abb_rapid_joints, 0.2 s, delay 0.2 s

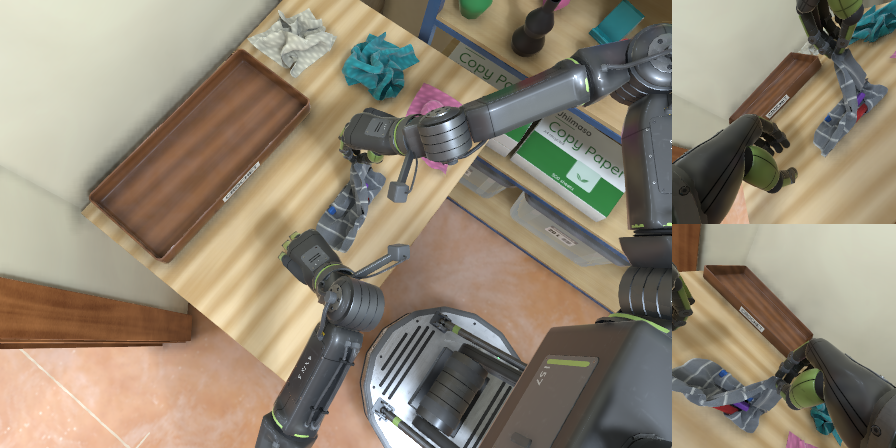R joints 109 53 -110 112 -118 57 -117, 531 -198 149, 7 1 -100, 99 14 7, 0, tips 16 43 121, 21 56 124, 4 56 123, -13 54 121, -27 56 109. L joints 65 19 -65 110 36 -93 57, 486 -7 115, 5 -1 -100, -96 28 -5, 31, tips 15 -24 125, 21 -70 125, 4 -70 125, -13 -71 122, -28 -72 110. Torso joints 382. Base. Camera 375 97 933, 14 -21 -97, -81 -59 1
T_ROB_R: MoveAbsJ [108.7,52.8,-110.2,112.2,-117.9,56.9,-117.5], vmax, fine, tool0;
T_ROB_R: g_MoveTo 0.0;
T_ROB_R: Set_thumb [15.7,43.0,121.1];
T_ROB_R: Set_index [21.3,55.6,124.3];
T_ROB_R: Set_middle [4.0,55.9,123.5];
T_ROB_R: Set_ring [-12.5,53.8,121.4];
T_ROB_R: Set_little [-27.2,55.6,109.2];
T_ROB_L: MoveAbsJ [65.2,19.1,-64.7,110.0,36.1,-93.3,57.4], vmax, fine, tool0;
T_ROB_L: g_MoveTo 31.1;
T_ROB_L: Set_thumb [14.5,-24.1,124.7];
T_ROB_L: Set_index [21.1,-70.2,125.2];
T_ROB_L: Set_middle [4.3,-70.2,125.4];
T_ROB_L: Set_ring [-12.5,-70.7,121.9];
T_ROB_L: Set_little [-27.7,-72.1,109.6];
Set_torso [381.7];
Set_base [0.0,0.0,0.0];

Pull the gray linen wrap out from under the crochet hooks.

T_ROB_R: Set_thumb [16.1,46.6,119.8];
T_ROB_R: Set_index [20.9,51.5,122.7];
T_ROB_R: Set_middle [4.0,56.2,123.8];
T_ROB_R: Set_ring [-12.6,53.7,121.4];
T_ROB_R: Set_little [-27.3,55.5,109.2];
T_ROB_L: MoveAbsJ [65.4,10.7,-67.5,107.3,31.8,-98.6,63.9], vmax, fine, tool0;
T_ROB_L: g_MoveTo 31.4;
T_ROB_L: Set_thumb [14.6,-23.9,124.7];
T_ROB_L: Set_index [21.1,-70.3,125.1];
T_ROB_L: Set_middle [4.3,-70.3,125.4];
T_ROB_L: Set_ring [-12.5,-70.8,121.9];
Set_base [0.0,-0.1,0.0];
